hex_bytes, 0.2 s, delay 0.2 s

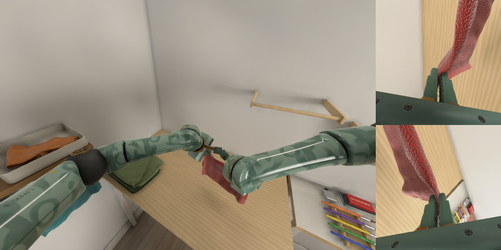R 230 420 302, 45 76 47, 54 -65 53, 5. L 96 420 436, 45 77 46, -55 64 -54, 5. Base. Head 0 32. Camera 1490, 0 52 85, 100 0 0

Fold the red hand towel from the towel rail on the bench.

800800800800800800F65800800800800800800F50800800800800800
